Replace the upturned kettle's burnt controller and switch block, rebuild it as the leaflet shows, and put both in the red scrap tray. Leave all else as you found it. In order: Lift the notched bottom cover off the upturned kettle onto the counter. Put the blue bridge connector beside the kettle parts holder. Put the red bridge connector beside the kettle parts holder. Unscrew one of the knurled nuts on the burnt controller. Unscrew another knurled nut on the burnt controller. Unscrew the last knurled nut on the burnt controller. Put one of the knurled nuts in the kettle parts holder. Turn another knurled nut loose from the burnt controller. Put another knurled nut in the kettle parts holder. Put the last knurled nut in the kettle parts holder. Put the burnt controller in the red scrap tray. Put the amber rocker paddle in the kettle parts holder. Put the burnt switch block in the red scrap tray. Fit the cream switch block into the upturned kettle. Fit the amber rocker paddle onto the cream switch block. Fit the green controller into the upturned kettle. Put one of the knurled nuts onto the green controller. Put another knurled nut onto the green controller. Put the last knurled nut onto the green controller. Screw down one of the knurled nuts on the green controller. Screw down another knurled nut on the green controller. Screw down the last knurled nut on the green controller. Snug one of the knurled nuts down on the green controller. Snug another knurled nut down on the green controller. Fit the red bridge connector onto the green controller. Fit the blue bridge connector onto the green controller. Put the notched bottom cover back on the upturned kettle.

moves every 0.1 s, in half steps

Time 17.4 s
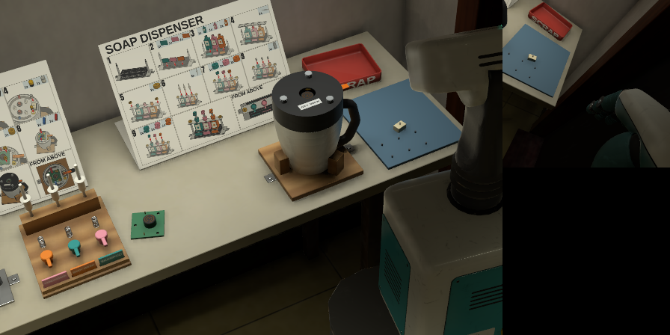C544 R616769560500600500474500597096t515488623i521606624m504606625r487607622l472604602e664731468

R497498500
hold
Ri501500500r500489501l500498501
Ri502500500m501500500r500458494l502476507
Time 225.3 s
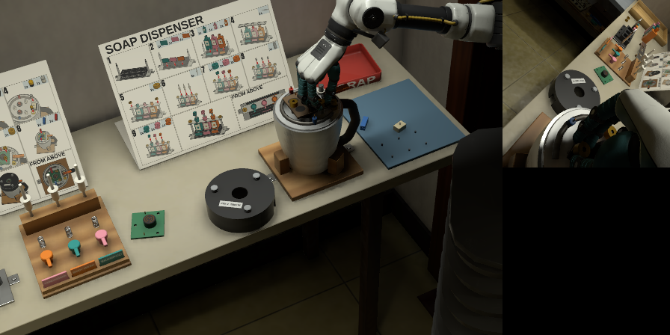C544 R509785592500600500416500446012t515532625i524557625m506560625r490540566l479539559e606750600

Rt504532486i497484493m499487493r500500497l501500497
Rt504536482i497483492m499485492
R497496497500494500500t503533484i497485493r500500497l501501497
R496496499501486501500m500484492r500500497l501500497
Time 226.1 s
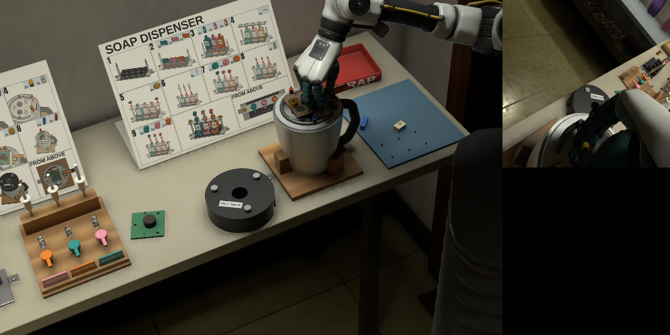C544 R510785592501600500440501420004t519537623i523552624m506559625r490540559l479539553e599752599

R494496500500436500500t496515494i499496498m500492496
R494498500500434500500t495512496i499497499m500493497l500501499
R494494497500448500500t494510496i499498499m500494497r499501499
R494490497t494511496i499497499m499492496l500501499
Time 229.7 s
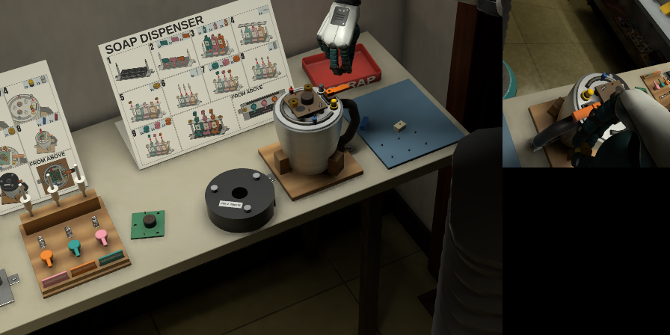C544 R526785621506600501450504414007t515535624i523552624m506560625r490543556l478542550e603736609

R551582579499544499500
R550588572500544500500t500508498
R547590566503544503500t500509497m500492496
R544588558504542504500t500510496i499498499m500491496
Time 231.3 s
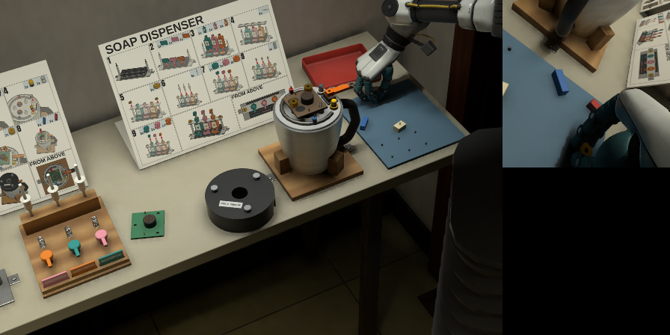C544 R544830647500600500409501458007t515534624i523551625m505561626r490543556l478542550e608746603

R500494497t500496500i500504500m500504500
Rt500492500i501513500m500508500r500499502l500499502
Rt500492500i501514501m501508500r500499504l500499503
Rt500496500i500510501m501502500r500497505l501498506
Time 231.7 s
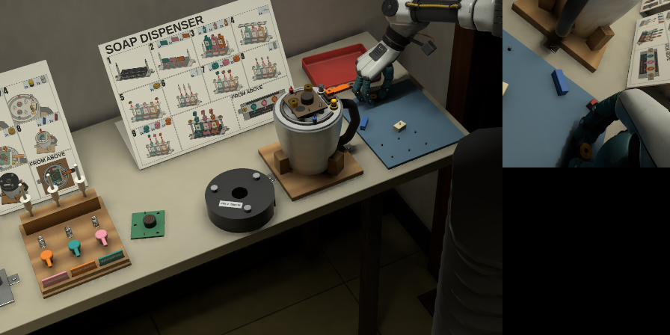C544 R544830647501600500409501458025t515527624i524564625m506569625r490542559l478541553e609745603

Rr500499506l500500504
Rt500501500i500501500l500499502
Rr500500504l500500502
hold
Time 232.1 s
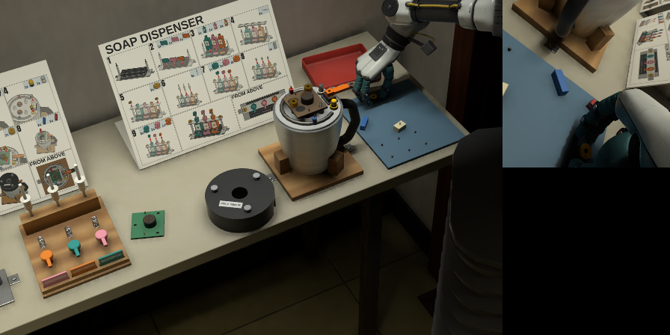C544 R544830647501600500409501458025t515527624i524566625m506567625r490540564l478540557e609745603

R500482497r500500502
R500460497l500500502
R494438494500502497500
R484424485499502493500
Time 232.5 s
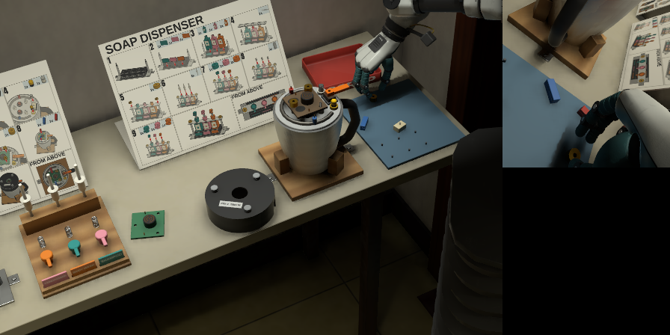C544 R543822647502600500409502459024t515527624i524566625m506567625r490540566l478540559e613740606

R464416470500504489500
R445414459501508484500l501499501
R432418449504512484500
R428426445507516484500
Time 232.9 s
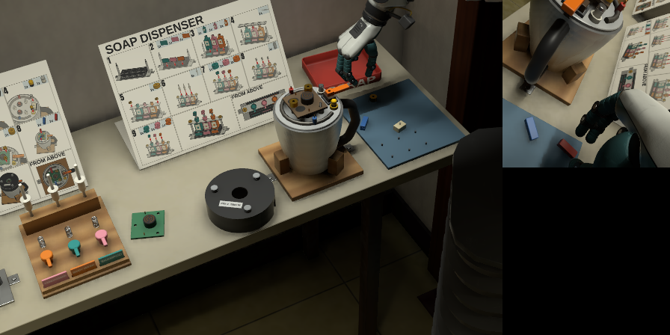C544 R533805639512599502407512464024t515527624i524566625m506567625r490540566l479539560e615731610

R429432441510522487500
R433436440514528489500
R439434440520536491500
R443436441523544497500
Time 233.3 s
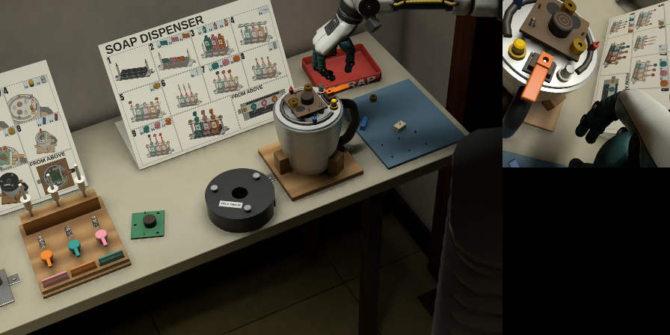C544 R520792627520597509403522486024t515527624i524566625m506567625r490540566l479539560e611738607

R452436447521552504500
R459438454521560510500
R466444463517564514500
R470454465510564518500
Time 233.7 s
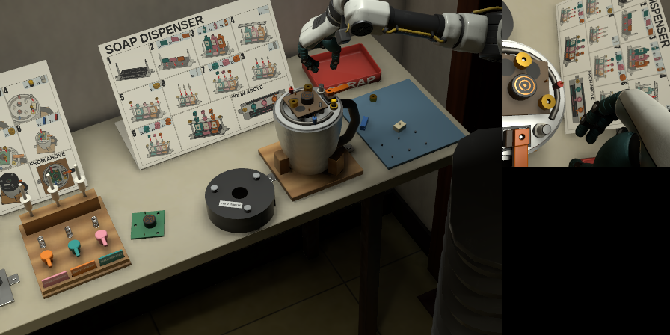C544 R512781619517598513405513529024t515527624i524566625m506567625r490540566l479539560e602754597

R473464465504564521500
R476476462497564523500
R477488458493562521500
R477500455492558520500
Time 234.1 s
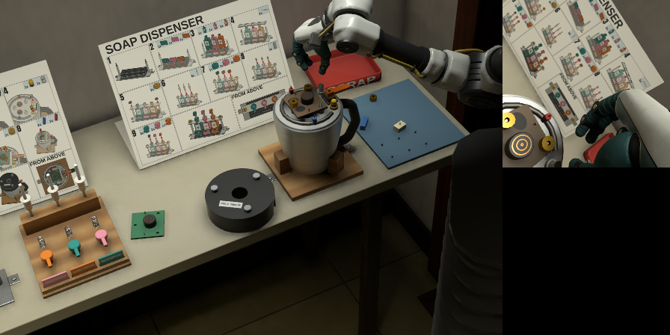C544 R506777611506600505426501567024t515527624i524566625m506567625r490540566l479539560e591768581

R481512459492546514500
R486518469493532510500
R493514482496518504500
R497506492
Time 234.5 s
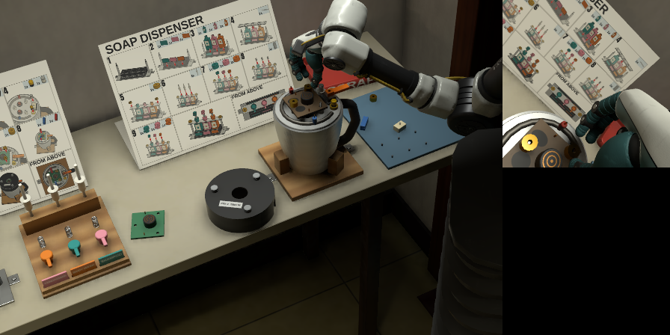C544 R503780605500600500442500581024t515527624i524566625m506567625r490540566l479539560e584774567

hold
hold
R500500497
R499508496
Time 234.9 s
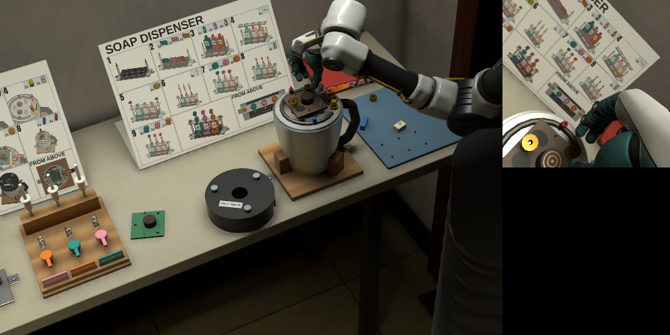C544 R503780605500600500442500581024t515527624i524566625m506567625r490540566l479539560e583774567

R499516496499500499500
R500518497
R500514497
R500510497
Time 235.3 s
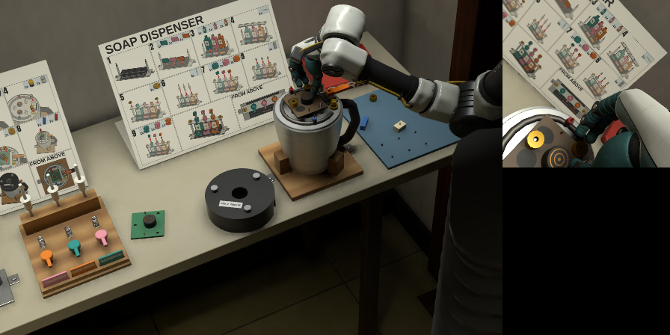C544 R503784605501600499442501581024t515527624i524566625m506567625r490540566l479539560e584775566

R500506497t500505500i500496500m500495500
R500502497
Ri500496500m500495500
Rt500504500i500496500m500494500
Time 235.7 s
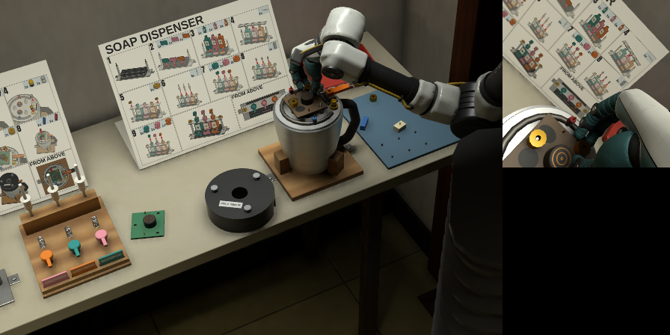C544 R503785605501600499442501581016t515532624i524562625m506562626r490540566l479539560e585775565

R501498499t500504500i500496500
Rt500504500i500496500m500500499
Rt501510497i499496499m499494497r500500499l500500499
Rt502521491i498492496m499489494r500500497l500500497
